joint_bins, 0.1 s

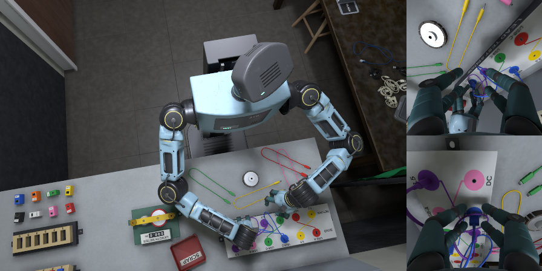R joints 60 16 -65 77 64 -89 -127, 522 -24 81, 1 18 -98, -100 1 -1, 24, tips 19 -20 131, 19 20 131, -19 20 131, -19 -20 131. L joints 56 41 -56 117 -112 95 101, 448 103 164, 16 -21 -97, 80 60 0, 38, tips 19 27 131, 19 -27 131, -19 -28 131, -19 27 131. Torso joints 729. Base. Camera 361 -188 1209, -24 5 -97, 18 98 0

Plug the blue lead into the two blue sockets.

128 128 128 128 128 128 128 55 128 128 128 128 128 128 128 128 128 128 128 128 128 128 128 128 128 128 128 88 128 128 128 128 128 128 128 128 128 128 128 128 128 128 128 128
